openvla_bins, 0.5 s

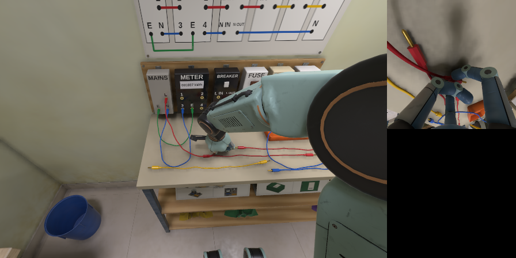R 111 88 663, 21 47 86, 58 -77 28, 18, tips 0 28 101, 11 3 129, -11 2 129. Base. Camera 535, 0 -70 -72

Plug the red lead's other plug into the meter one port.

123 109 112 128 125 125 6 128 128 128 128 128 128 128 128 128 128 128 128
